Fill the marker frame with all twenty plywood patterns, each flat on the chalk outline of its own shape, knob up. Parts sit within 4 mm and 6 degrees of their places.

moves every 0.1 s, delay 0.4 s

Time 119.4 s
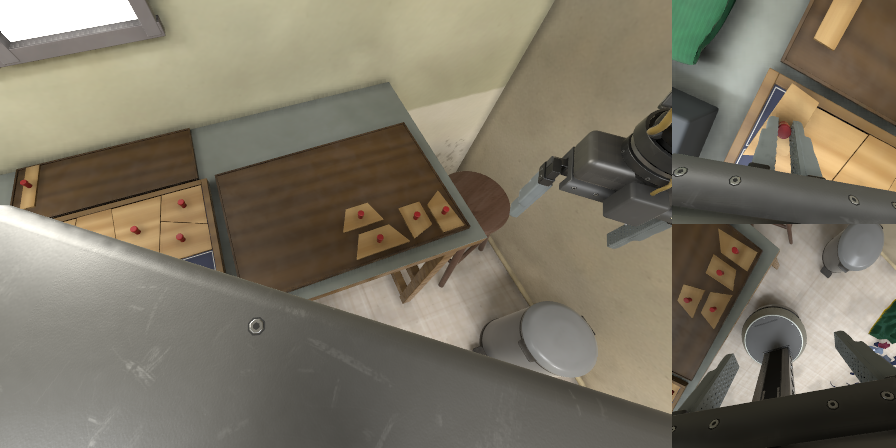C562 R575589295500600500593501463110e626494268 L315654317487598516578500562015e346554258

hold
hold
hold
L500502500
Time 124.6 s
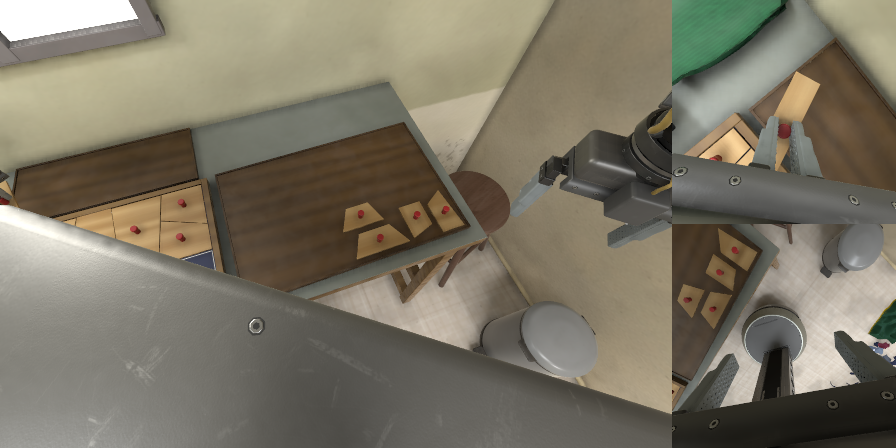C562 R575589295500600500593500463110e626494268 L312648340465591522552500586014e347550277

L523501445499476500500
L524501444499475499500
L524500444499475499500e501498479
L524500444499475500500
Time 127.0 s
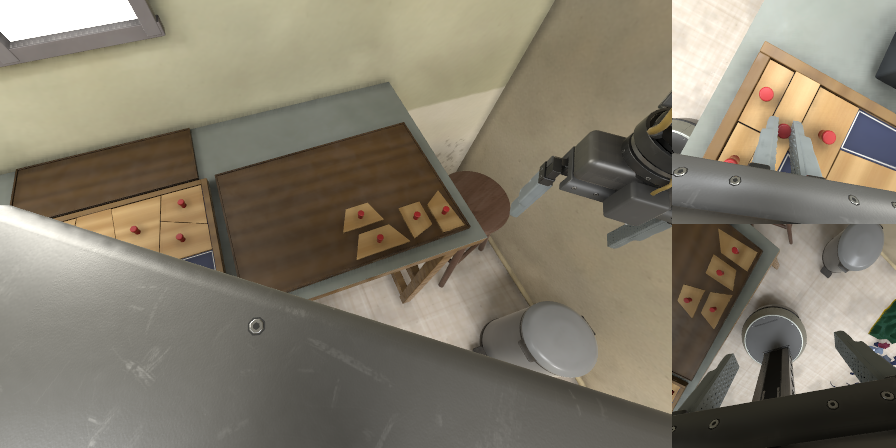C562 R575589295500600500593501463110e626494268 L343659267466591478444500583014e346547250

hold
hold
hold
L500490501
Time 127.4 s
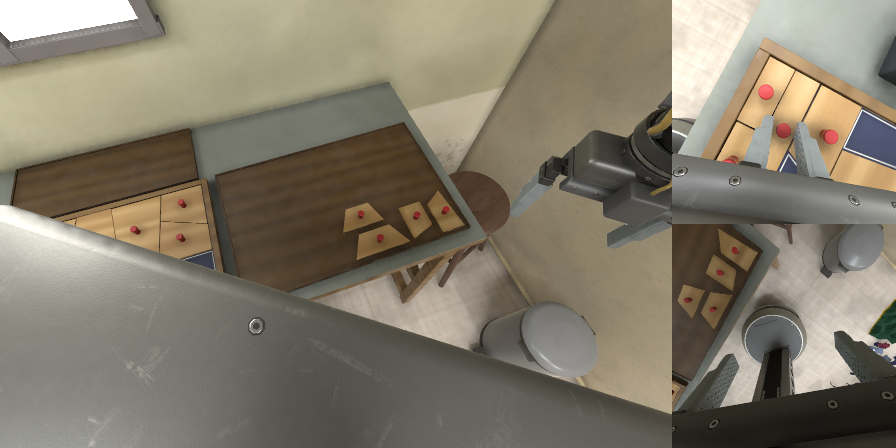C562 R575589295500600500593500463110e626494268 L343660267466591477444500583025e346547251

L502480505e501493491
Re500500500 L509477520501500498500
L516482537502500497508e499495525
L521489547502500497500e498496548
L524495551502500497500e500499554
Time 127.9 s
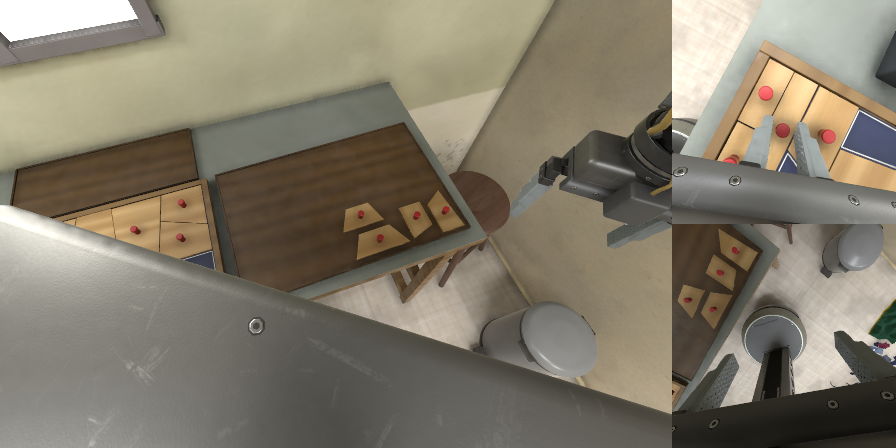C562 R575589295500600500593500463110e626495268 L343658267466591477444500583025e346547251

L526500552502500497500
L526500551502500497500
L527500548502500497500
L529500548502500496500
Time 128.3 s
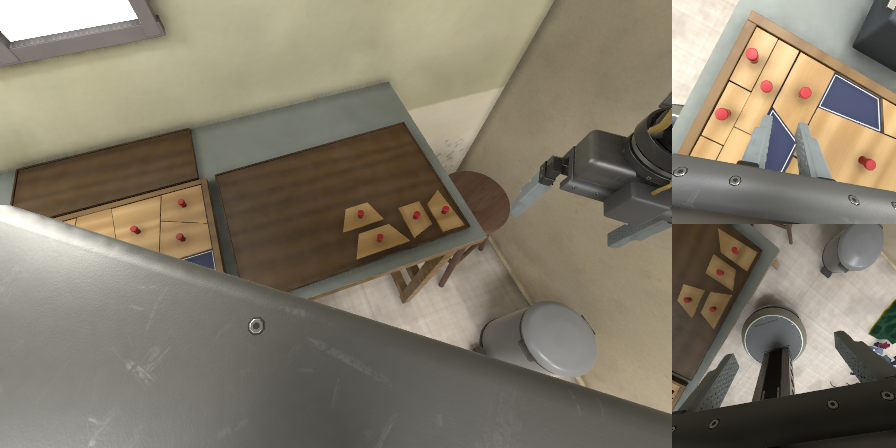C562 R575589295500600500593501463110e626494268 L350651283470593480444499583033e346544258

L530500547502500497500
L532500547502500497500
L534501547502500497500
L534500545502500497500
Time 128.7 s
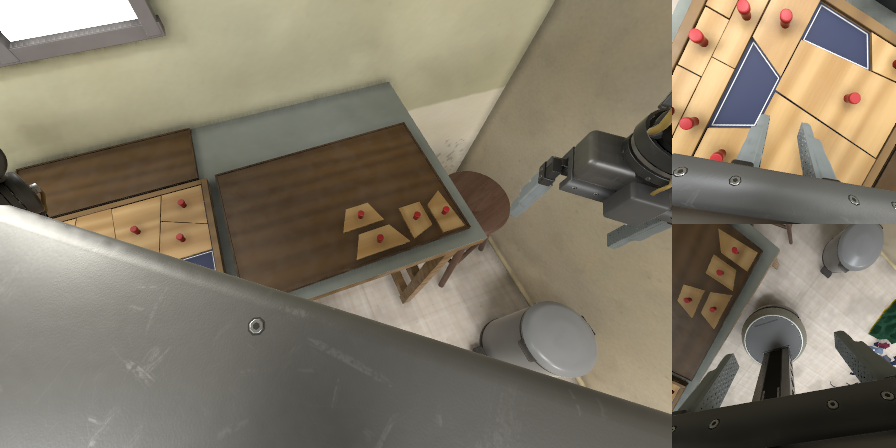C562 R575589295500600500593500463110e626494268 L363651306475595483444500583033e349549282

L535500542503500497500e518506538
L537500541503500497500e521505538
L539499540502500497500e523502538
L541500538502500496500e526500538
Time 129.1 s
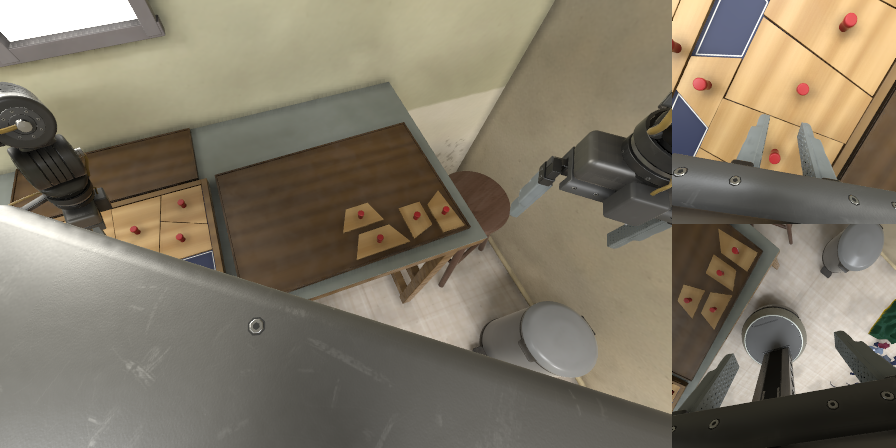C562 R575589295500600500593500463110e626494268 L375651323478597485444500583033e353553295

L544500537503500496500e529494539
L545500534502500497500e532493538
L546499531502500497500e532495534
L548500528503500497500e532500530
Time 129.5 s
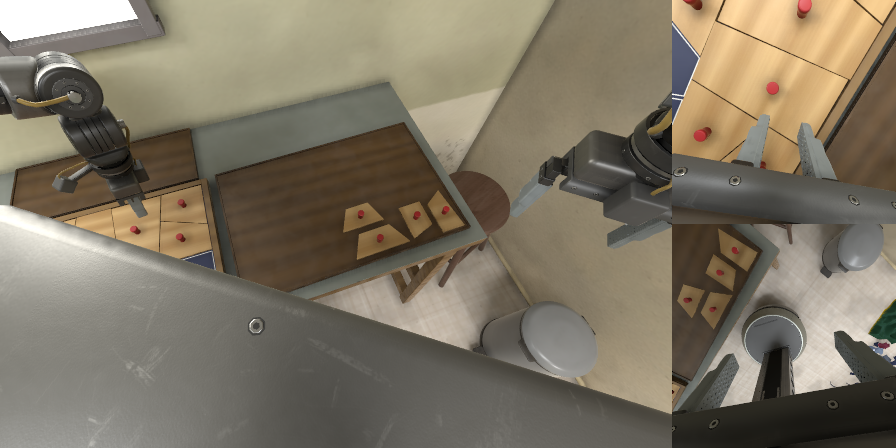C562 R575589295500600500593500463110e626494268 L391651340483598488444500583033e362555312

L550501526503501497500e534502529
L551500523502501496500e535502527
L553499520502500496500
L554500516503500496500
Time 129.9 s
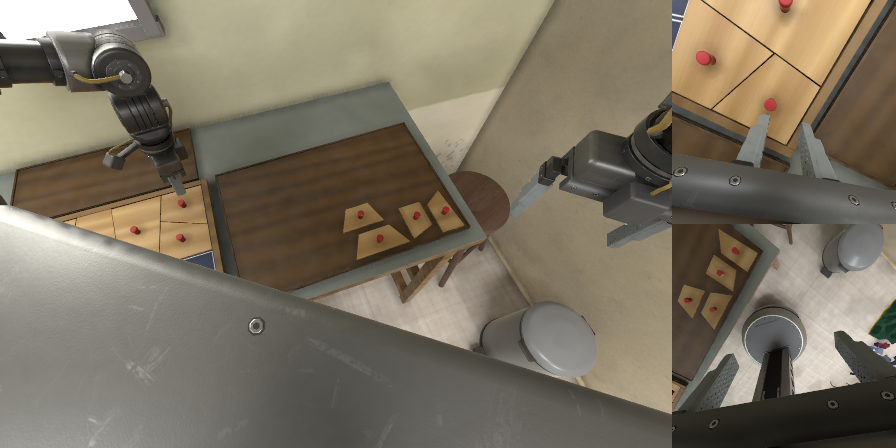C562 R575590295500600500593500463110e626495268 L413652356488599492443500582033e379554330

L554501513503500497500
L554499511502500497500
L556499507502500497500
L556500503502500496500e537502515
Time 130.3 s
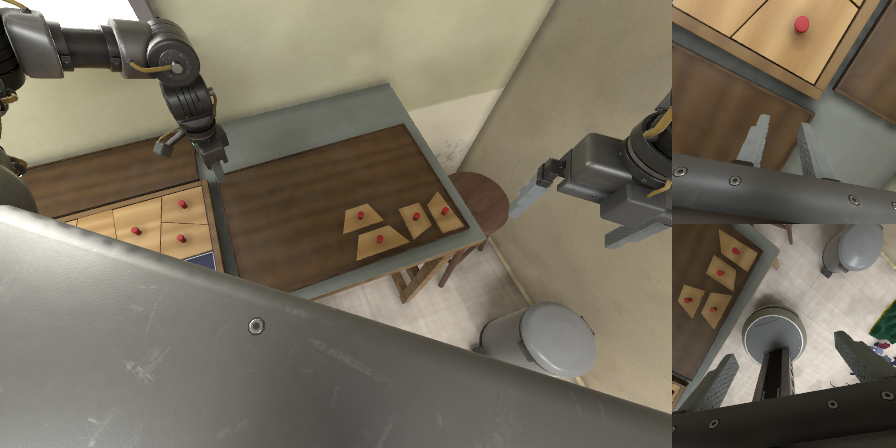C562 R575590295500600500593500463110e626495268 L432652363492600495444500583033e390555338

L556500500503500496500
L556499498503500497500
L556499495502500497500
L556500493502500496500
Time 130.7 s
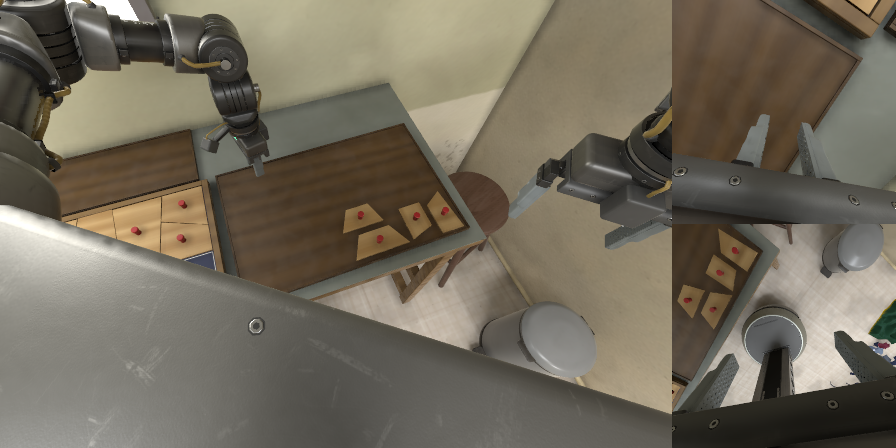C562 R575590295500600500593500463110e626495268 L458652367497600498444500583033e409557348

L555501491502500496500
L555500489502500497500e542502504
L554500486502500497500
L554499484503500496500
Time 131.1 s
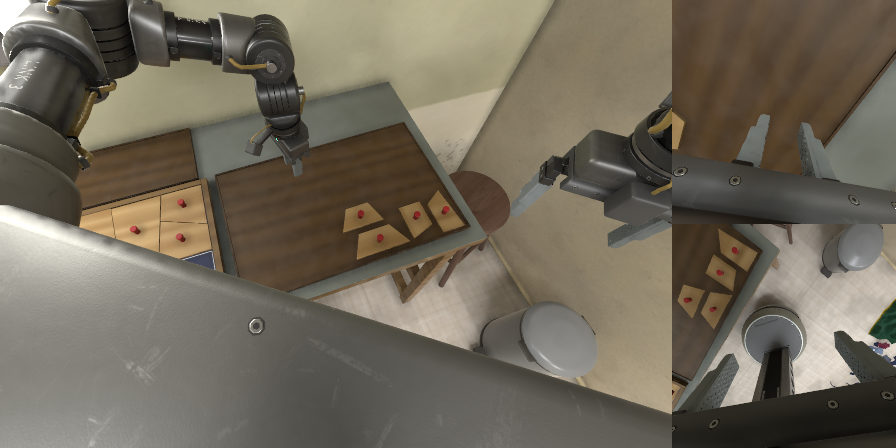C562 R575589295500600500593500463110e626494268 L481651366502600501444500583033e426559352

L554500482503500496500
L552500482502500497500
L552500480502500497500
L552500478502500496500e543502492
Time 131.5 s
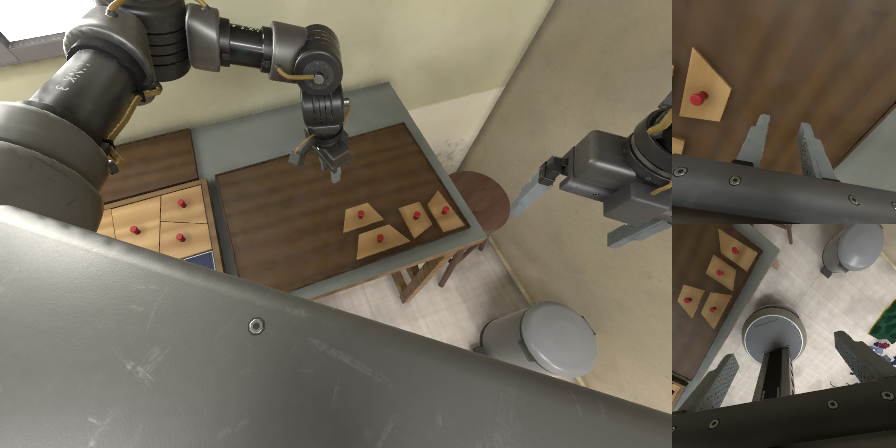C562 R575589295500600500593500463110e626494268 L504651360507600505444500583033e443561353

L551500477503500496500
L550500477503500497500
L547503476502501497500
L543506478502501497500
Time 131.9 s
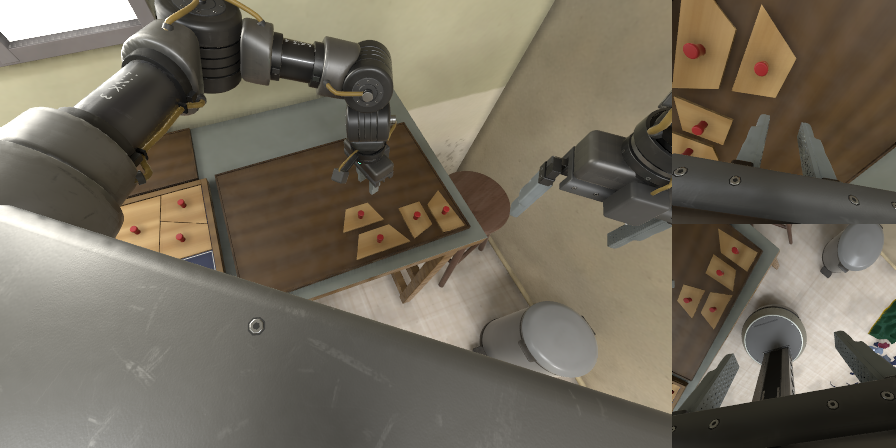C562 R575589295500600500593500463110e626494268 L526652351511599507444500583033e462563350

L531510483501500497500
L518511490501500498500
L507508496
hold
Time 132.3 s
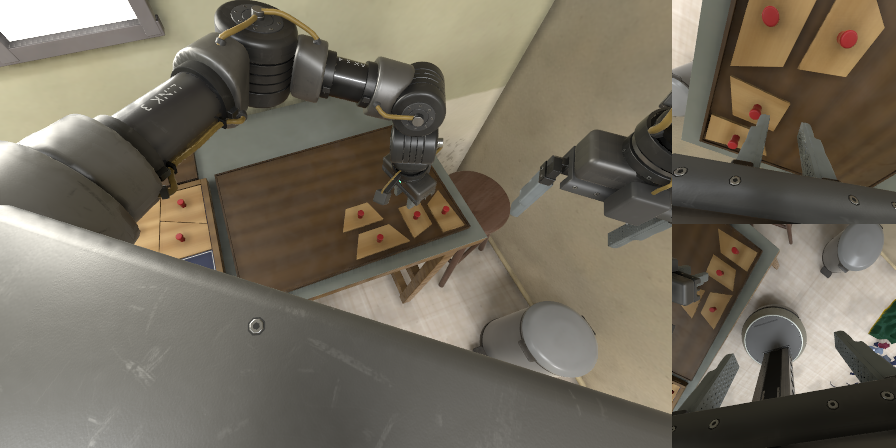C562 R575589295500600500593500463110e626494268 L546653342515598511444500583033e479566344

hold
hold
L500507500
L499515500500500500493
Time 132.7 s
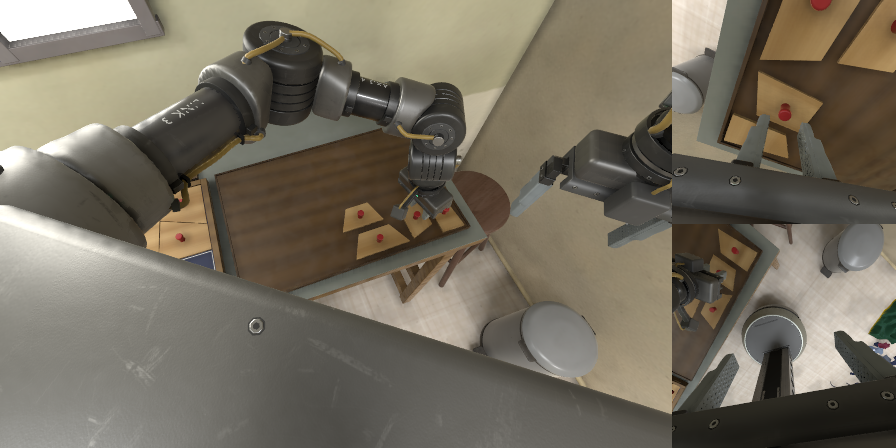C562 R575589295500600500593500463110e626494268 L551656339517598511444500583033e483568341

L499518499
L500514500500500499475
L500507500
hold
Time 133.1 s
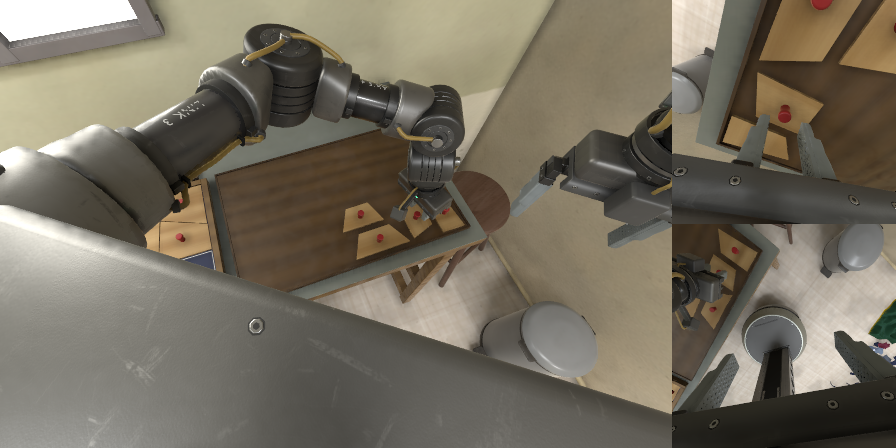C562 R575589295500600500593501463110e626494268 L551659339517598511444500583033e483570341

hold
L499490499e502490502
L497479499500501501500
L488469497500507500500
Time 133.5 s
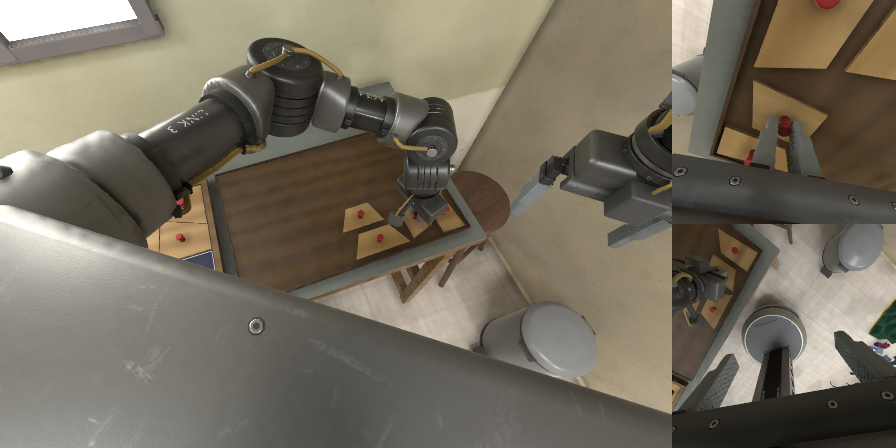C562 R575589295500600500593501463110e626494268 L551662339518598511444500583015e483573340

L474468493500513500500
L460476490500517500500
L450488488500518500500
L447497487499518500500e451494515
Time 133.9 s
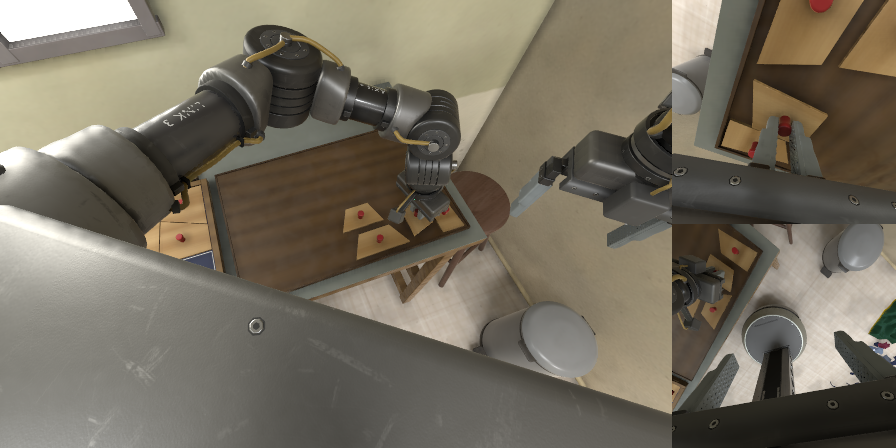C562 R575589295499600500593501463110e625494268 L549655338518598511448500585014e480568343

L445500486499519501500
L445500485499519501500
L446500485500518500500
L446500486500518500500
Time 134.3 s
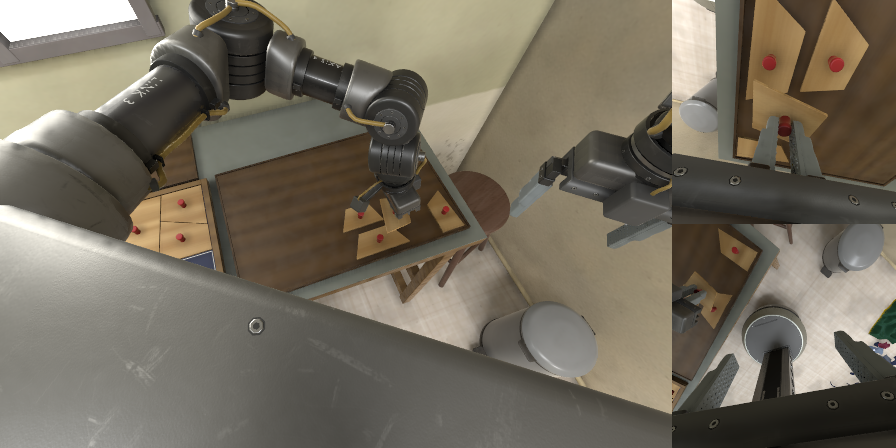C562 R575589295499600500593501463110e626494268 L531649334521598507470500595014e462563350

L445501486499518501500
L446500486499519501500
L446500486500519500500e447497493
L447500486500518500500
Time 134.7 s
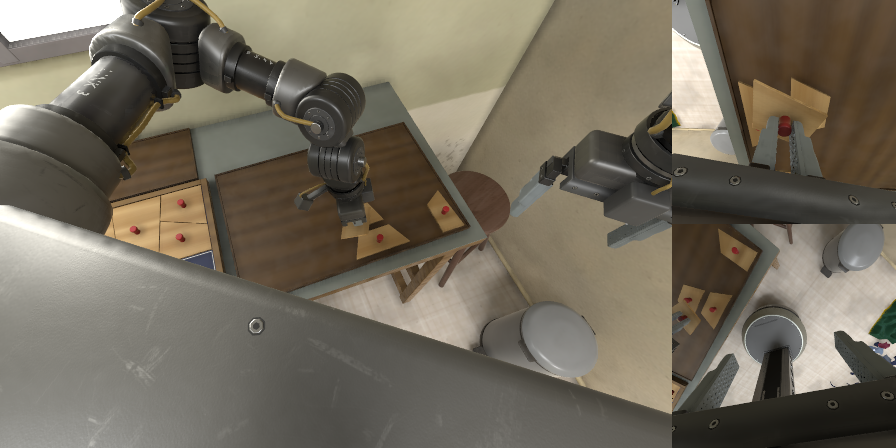C562 R575589295499600500593501463110e626494268 L508649328522598501496499600014e441562353

L447500486500518500500
L446501486499518501500
L446500486499518501500
L446500486500518500500
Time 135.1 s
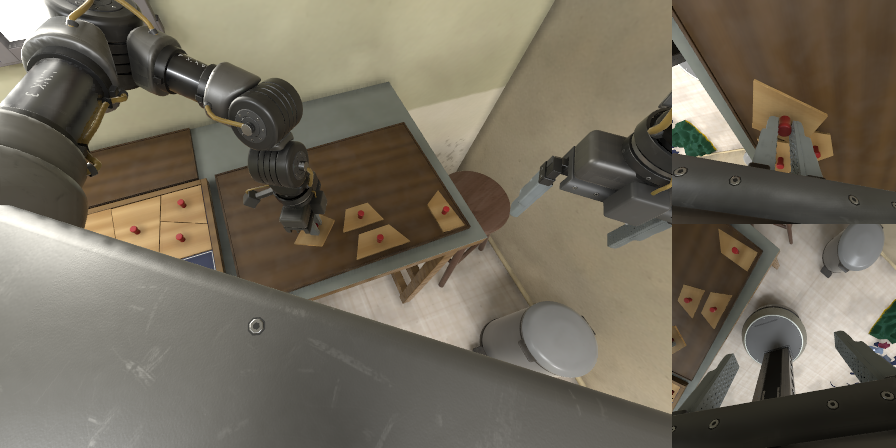C562 R575589295499600500593501463110e626494268 L485649322521598496523500597014e418562350

L446500486500518500500
L447500486500518500500
L446500486500518500500e451490462
L446501486500518501500
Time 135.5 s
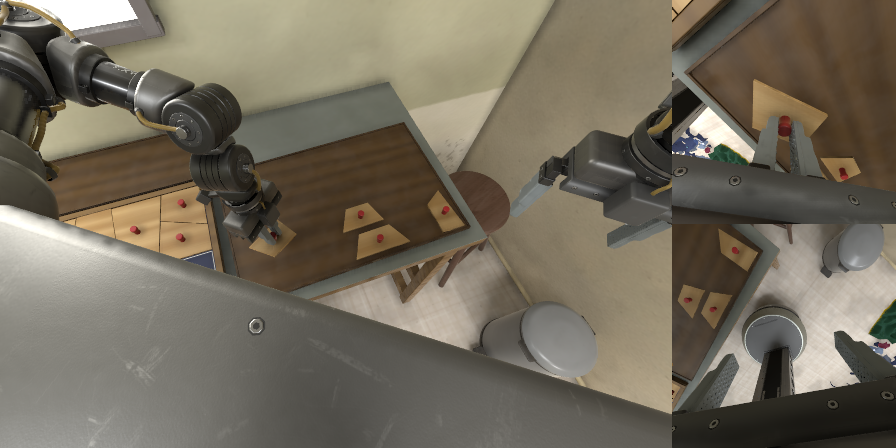C562 R575589295499600500593501463110e626494268 L463649317519598490548500588014e394561340

L448502487500518501500
L453509488500518500500
L459517489500516500500
L475521493500510500500
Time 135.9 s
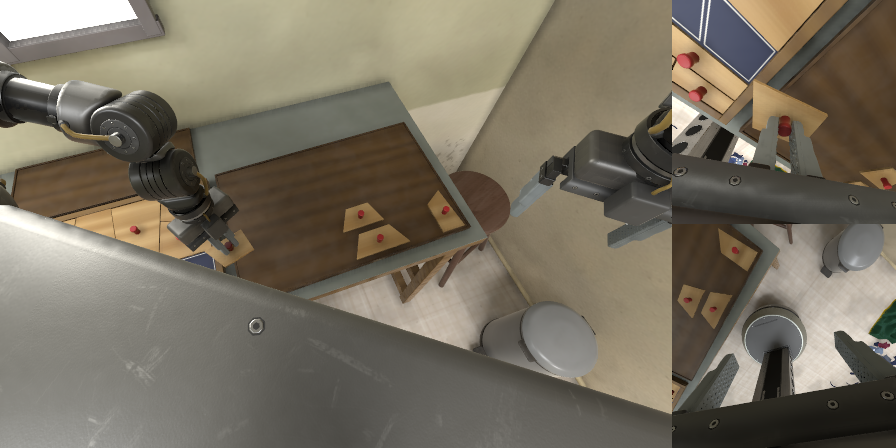C562 R575589295499600500593501463110e626494268 L443649312516598486566500575014e378559329

L491520498500505500500
L499512501
hold
hold
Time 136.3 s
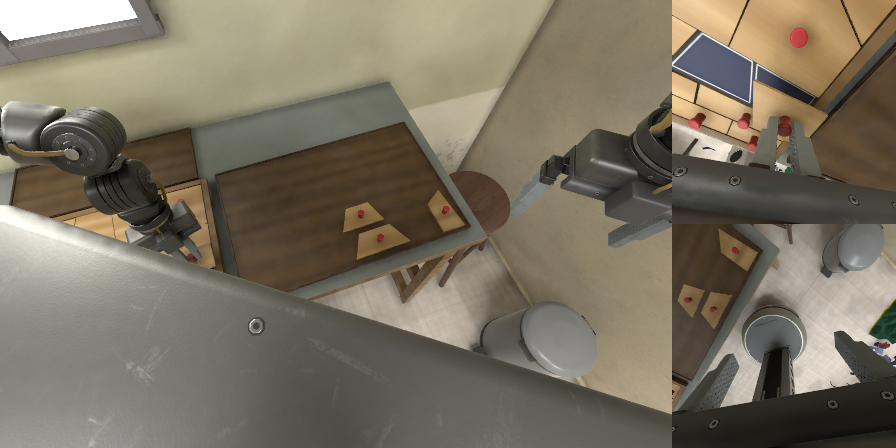C562 R575589295500600500593501463110e626494268 L424653307512598482582500557014e363557313

L500500499
hold
L500501500
L500502501
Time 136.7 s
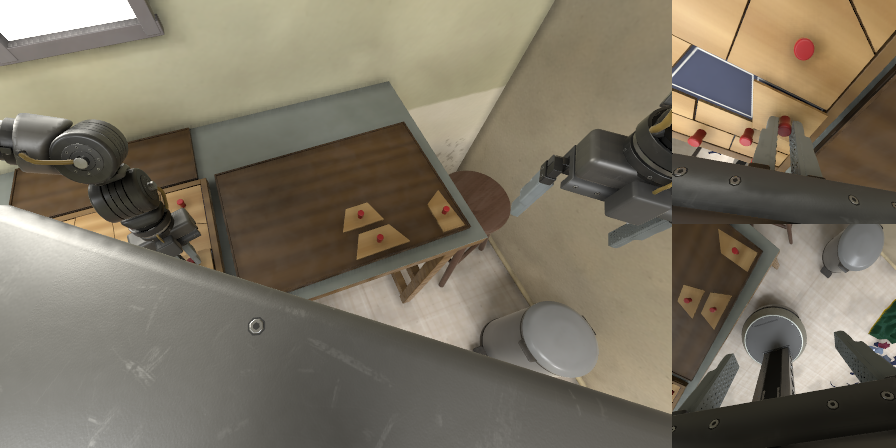C562 R575589295499600500593501463110e626494267 L423658307512598482584500555014e362559312

L500504500
L500506499
L500505499
L500504500500500500511
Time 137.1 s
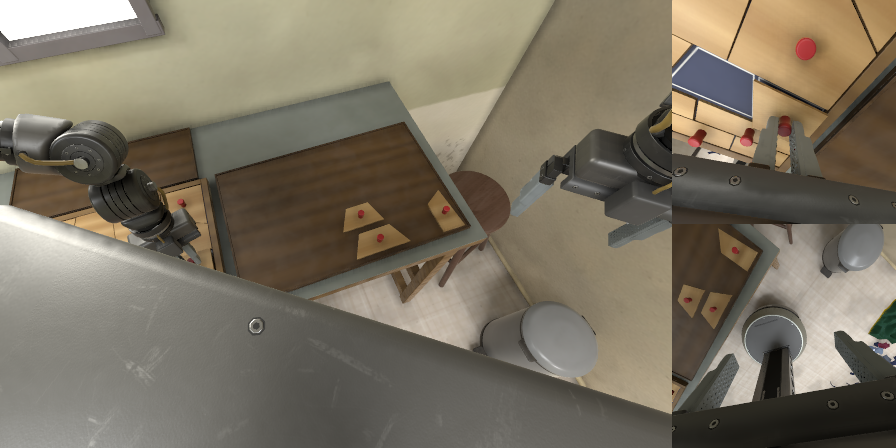C562 R575589295500600500593500463110e626494267 L423658307512598482583500555014e363559312

hold
hold
hold
hold
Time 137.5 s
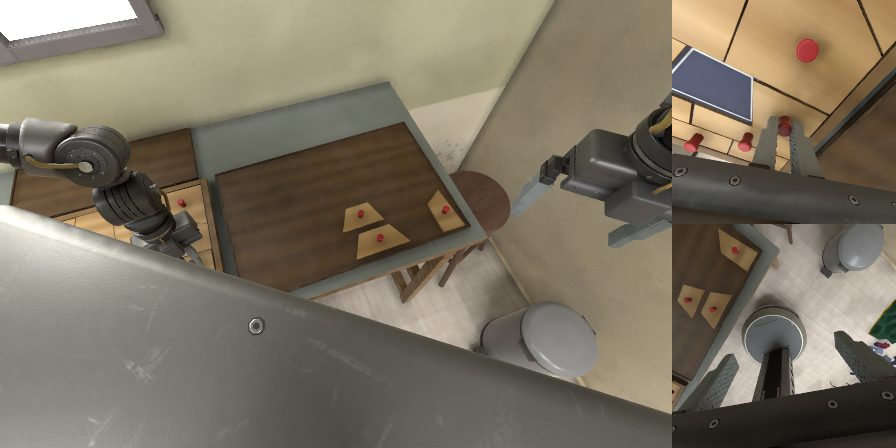C562 R575589295500600500593500463110e626494268 L423660307512598482583500555015e363560312

hold
L501488500
L505478502
L522477508
L540482513500500501507e531499541
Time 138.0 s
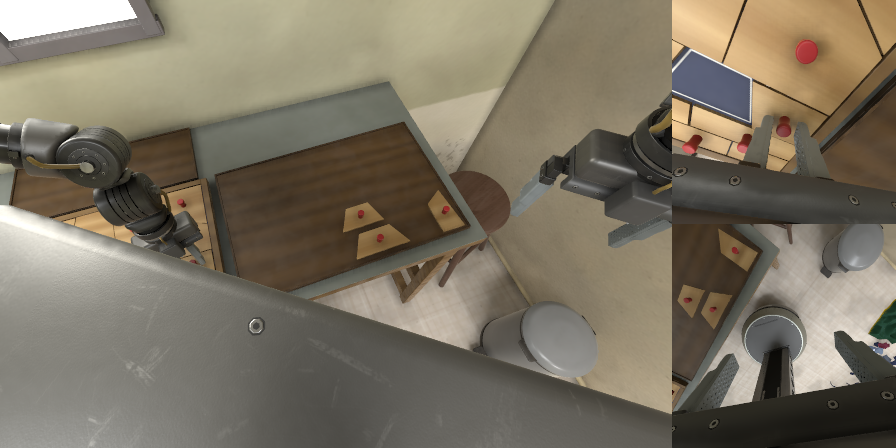C562 R575589295500600500593500463110e626494267 L423660307512598482583500555025e363560312

L552489518e547502553
L555496520e552504551
L556500520e554506545
L555500519e556504539
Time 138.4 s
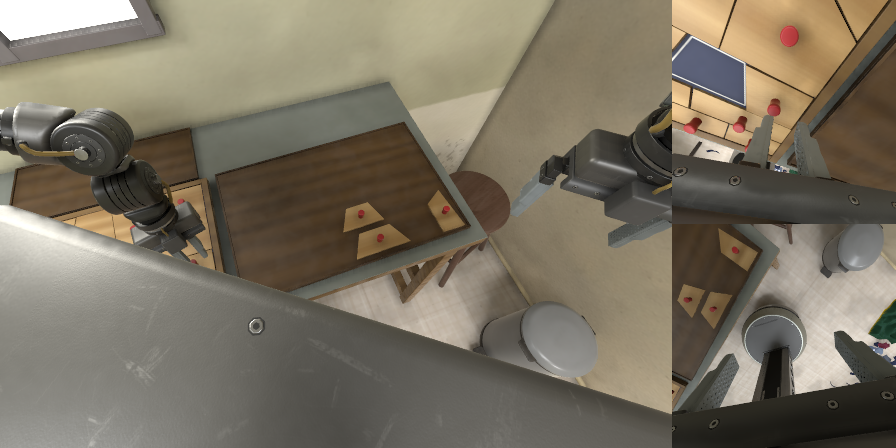C562 R575589295500600500593500463110e626494268 L432652310512598483583500555025e369559320

L555499518e556501534
L555499518
L555500519
L556500520
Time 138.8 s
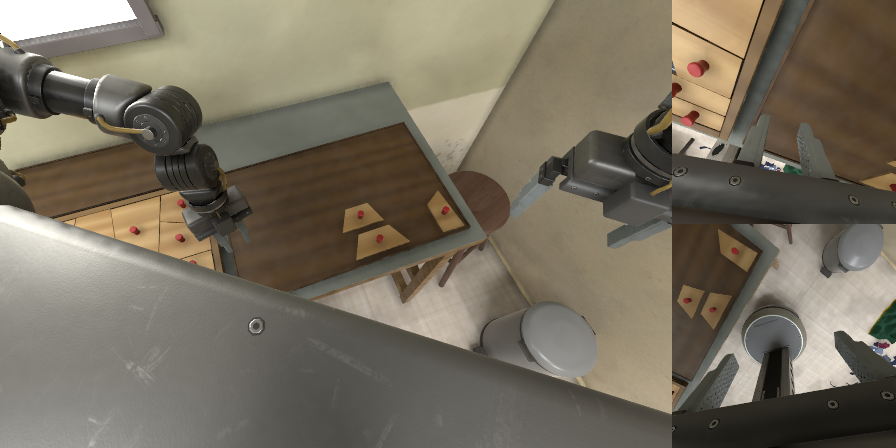C562 R575589295500600500593500463110e626494267 L452651317511598482583501555032e385560335

L555500519
L555500519501499499500
L555500519
L554500519e552498505
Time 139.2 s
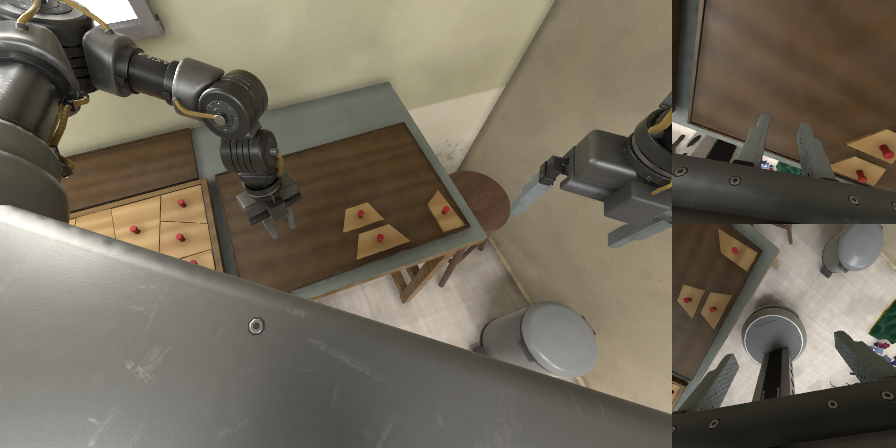C562 R575589295500600500593500463110e626494268 L478651326511598482583501555032e415561349

L552502518e550497502
L548505517
L535510512
L519513507
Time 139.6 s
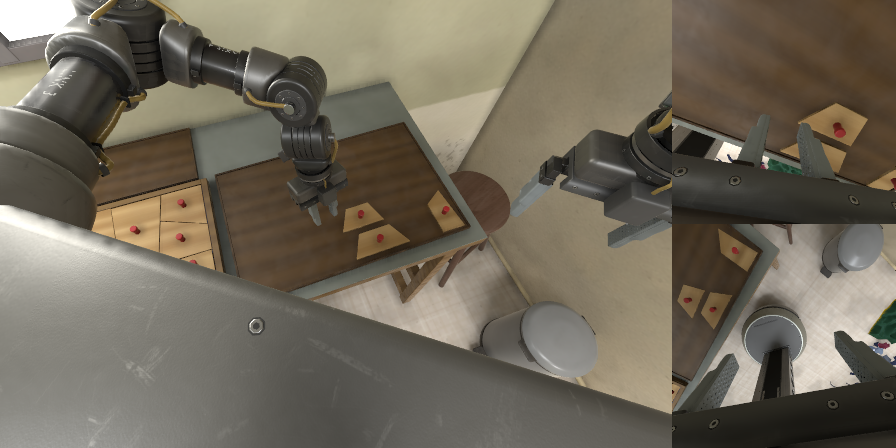C562 R575589295500600500593500463110e626494268 L501651334511598482583500556032e437562353

L507510503
hold
hold
hold
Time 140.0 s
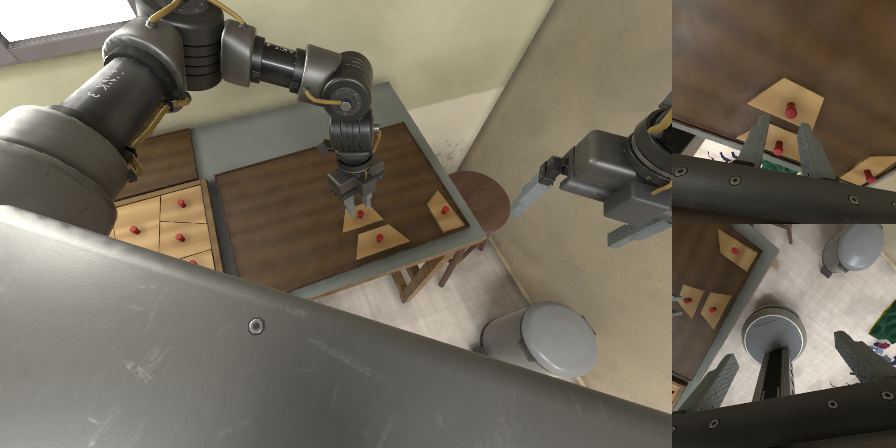C562 R575589295499600500593501463110e625494268 L516654339511598482583500556032e450563352

L500508500
L500515500500500500494
L499518499
L499514500500500500476
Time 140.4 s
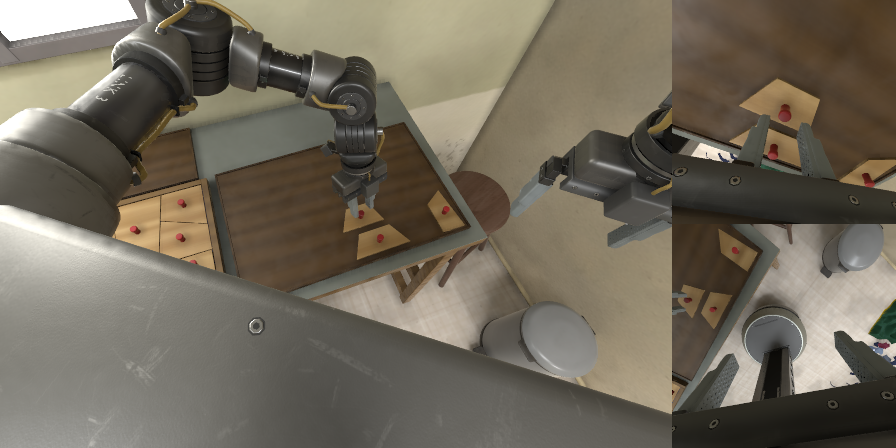C562 R575589295500600500593500463110e626494268 L517656339512598483583500556032e453564351

L499508500
hold
hold
L500502500500500500494
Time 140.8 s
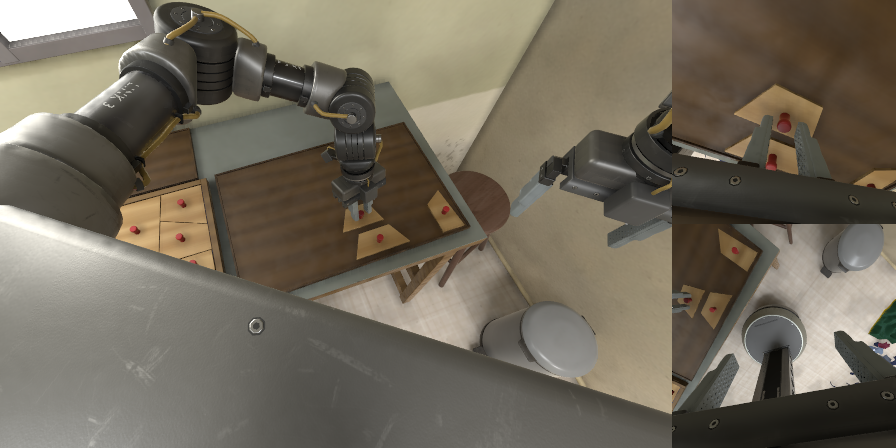C562 R575589295500600500593501463110e626494268 L517662339512598483583500556020e453568351

hold
hold
hold
hold
L500491500
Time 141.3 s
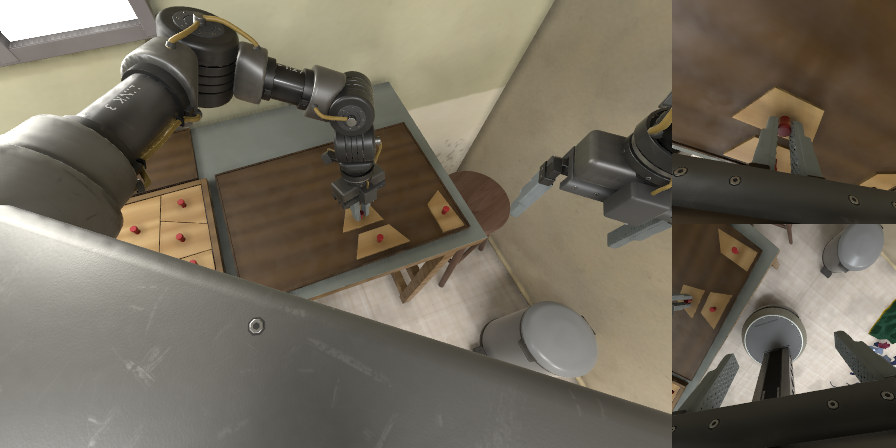C562 R575589295500600500593501463110e626494268 L517662339512598483583500556015e454569351

L498480500
L488469496
L474467490
L461476486
L452489483
L447497481e451496498
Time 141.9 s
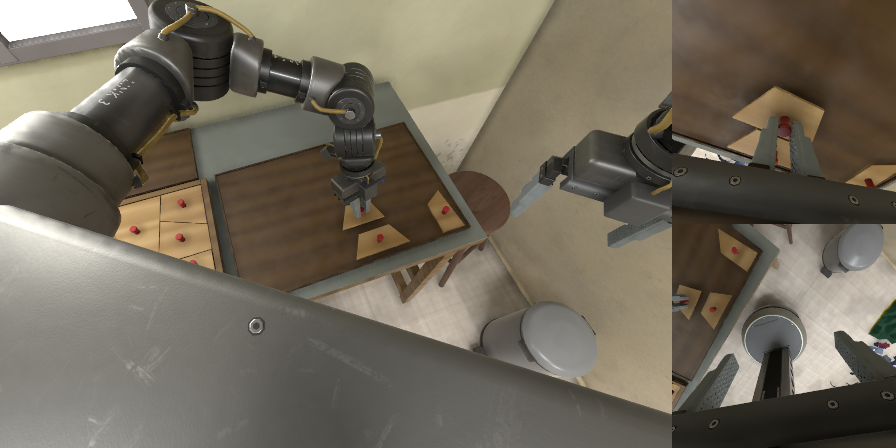C562 R575589295499600500593501463110e626494267 L515655338512598483583500556015e450564351

L447499481e450497495
L448500481e452499492
L449500481e450500489
L449500481e450500486
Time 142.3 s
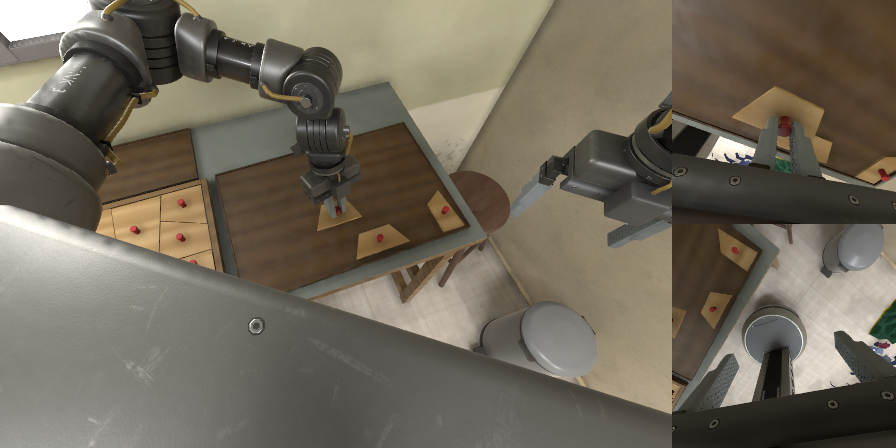C562 R575589295499600500593501463110e626494268 L499649333512598483583499556015e437561353

L448500481e450498483
L448500482
L448499482
L448500481
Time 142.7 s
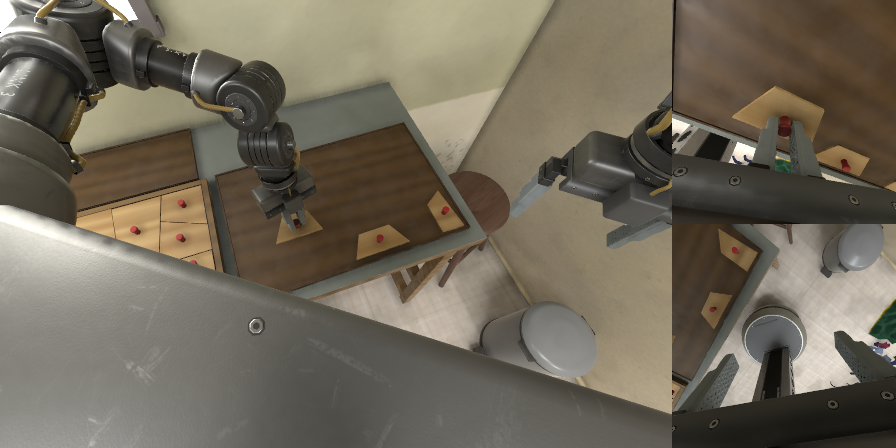C562 R575589295499600500593501463110e626495268 L475649324512598483583499556015e411561348

L448500481
L448500481
L448500481
L449500482500501500500
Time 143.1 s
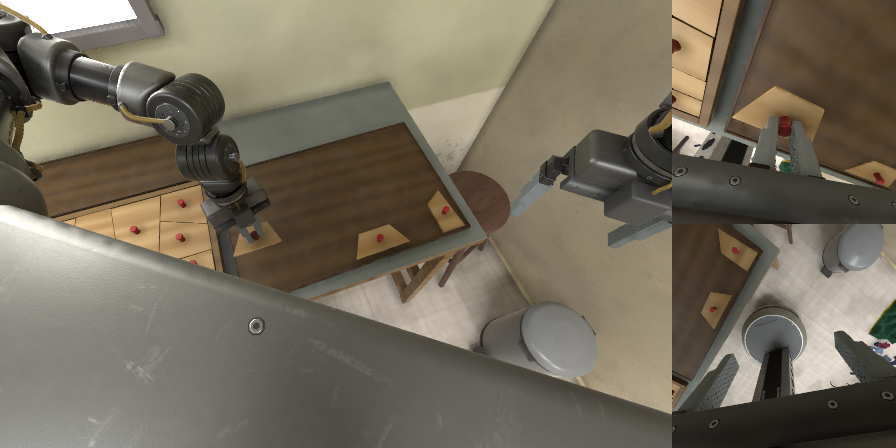C562 R575589295499600500593501463110e626494267 L455648317512598483583500556015e394559341

L449500482
L449500482
L449502482
L453509483
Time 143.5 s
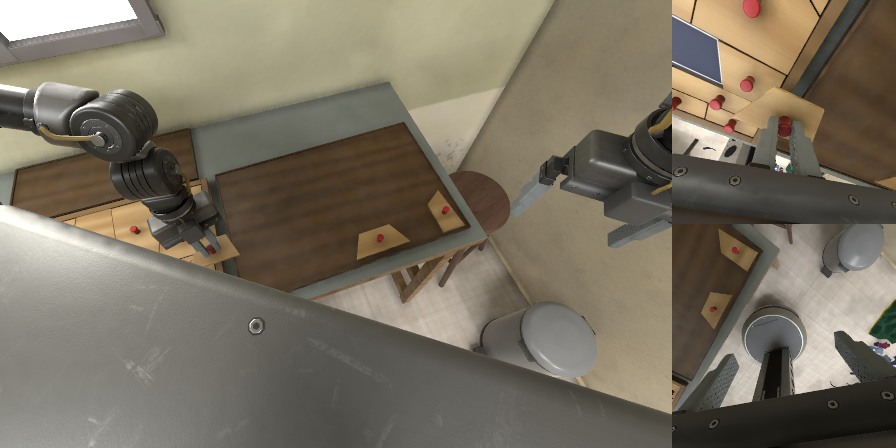C562 R575589295499600500593501463110e626494268 L431649309512598483583499555015e367557318

L461517485
L476521491
L491520497
L499513500
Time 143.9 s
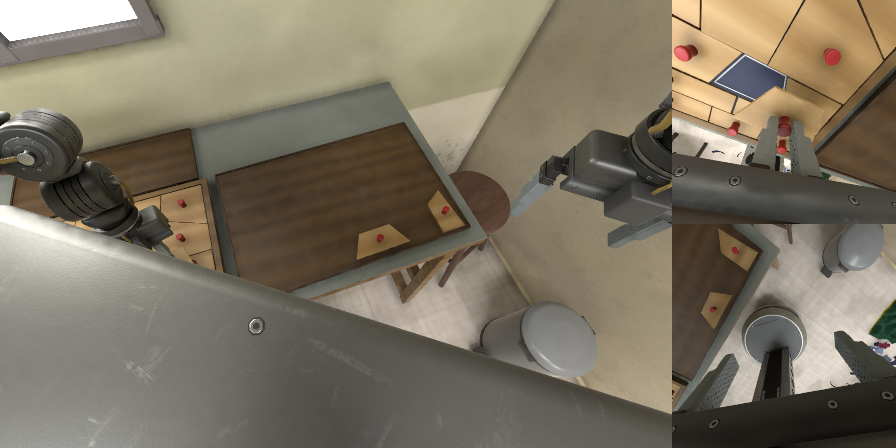C562 R575589295499600500593501463110e626494268 L410650302512598483584499555015e352553294

hold
hold
hold
hold
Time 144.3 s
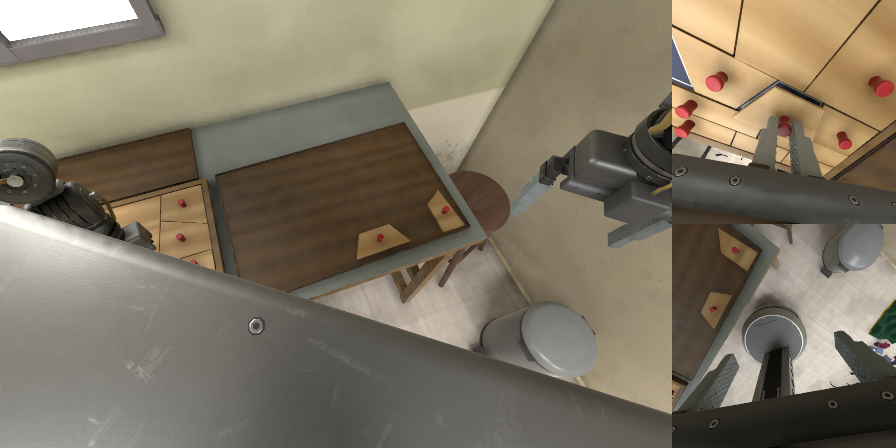C562 R575589295500600500593501463110e626494268 L404658299512598483584500555015e351553290

hold
L500501501
L500502500
L500505500
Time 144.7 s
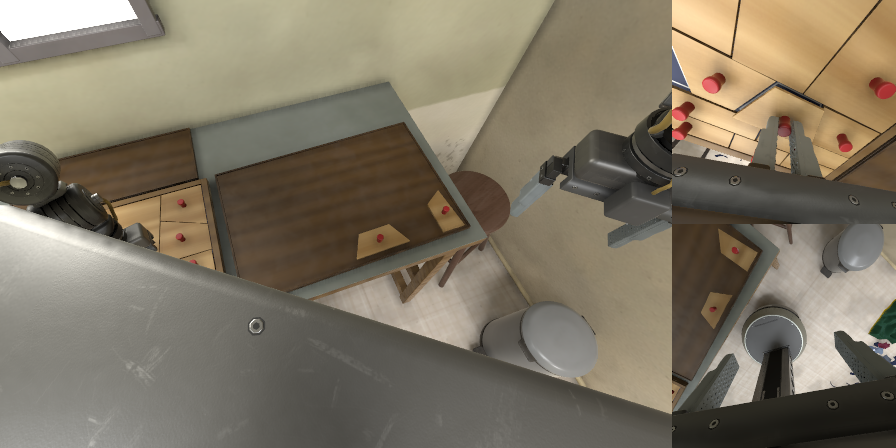C562 R575589295500600500593501463110e626494268 L404658299512598483584499555015e351553290

L500506500
L500505500
L500503500500500500511
hold
